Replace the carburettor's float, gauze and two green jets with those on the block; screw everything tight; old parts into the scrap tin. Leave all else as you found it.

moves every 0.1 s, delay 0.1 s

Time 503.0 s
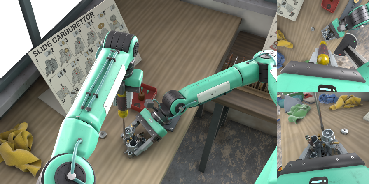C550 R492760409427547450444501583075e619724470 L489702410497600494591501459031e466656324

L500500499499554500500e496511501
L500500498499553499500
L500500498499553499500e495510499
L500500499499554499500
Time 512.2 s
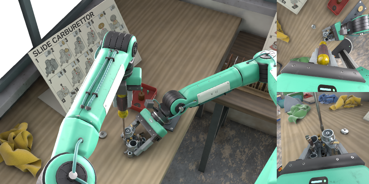C550 R492760409427546450444501583075e619724470 L490702410498600494597500477031e467655323

L500500499500554500500
L500500499500553499500e495511501
L500500499500553499500
L500500499500554499500e495511500
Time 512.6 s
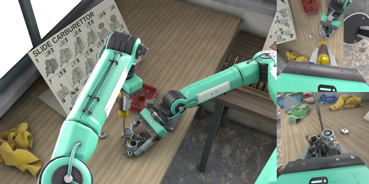C550 R492760409427547450444501583075e619724470 L489702410493600497551501414031e465659323

L500500499500554499500
L501500499499553499500
L501500499499554499500e495511500
L501500499499554499500
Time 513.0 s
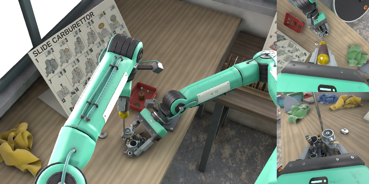C550 R492760409427546450444501583075e619724470 L489702410493600502473500404031e462664323

L501500499499553499500
L501500499499553499500e495512499
L501500498499554499500
L502499498499549499500
